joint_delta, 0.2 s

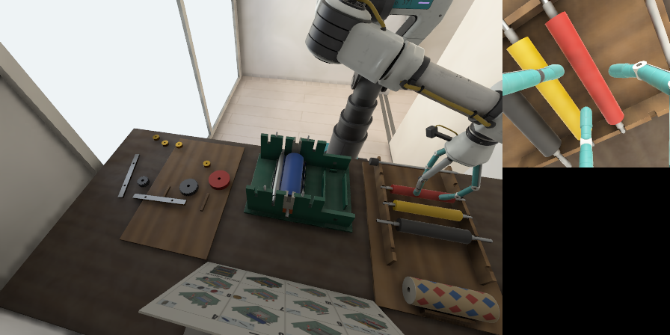R joints 101 7 -107 84 -81 75 135, 484 126 79, 0 0 -100, -49 87 0, 60, tips 0 -36 200, 32 18 200, -31 18 199. Torso joints 309. Base. Camera 947 -266 644, -61 -17 -77, -22 97 -4

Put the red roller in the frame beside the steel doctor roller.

R486497491495489489500499t500500500i500500500m500501500 B500500500
